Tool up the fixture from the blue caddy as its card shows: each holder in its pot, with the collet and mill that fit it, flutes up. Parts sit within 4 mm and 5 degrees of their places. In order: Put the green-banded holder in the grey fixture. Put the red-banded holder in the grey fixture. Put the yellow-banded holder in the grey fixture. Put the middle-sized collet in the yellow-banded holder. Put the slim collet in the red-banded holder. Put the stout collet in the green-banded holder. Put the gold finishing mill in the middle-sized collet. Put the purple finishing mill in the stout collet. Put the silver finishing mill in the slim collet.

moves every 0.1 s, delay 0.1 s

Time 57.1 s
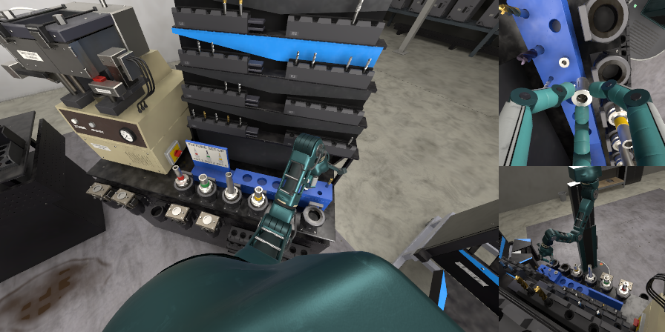C552 R553647347501600500416501446021t500482652i516509652m483510652e515631291 E465552

R445495495500482501500
R445496496499483501500
R446497496499484501500
R452498496499487500500
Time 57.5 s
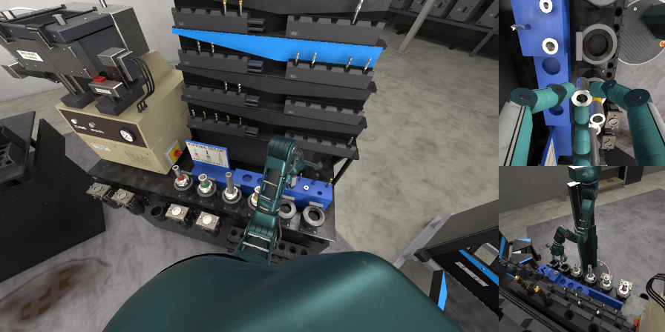C552 R530645346501600501432501427021t500482652i516509652m483510652e505635289 E465552

R459499497500490500500
R468500498500493501500
R475501498500495501500
R484501499
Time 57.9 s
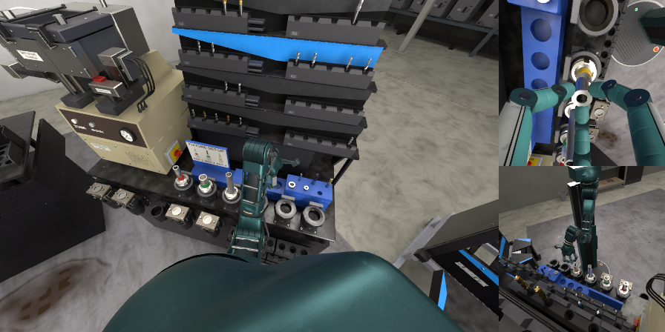C552 R513644344501600500444501417021t500482652i516509652m483510652e497637288 E465552

R491502499
R496502500
R498501500500499501500
R500501500
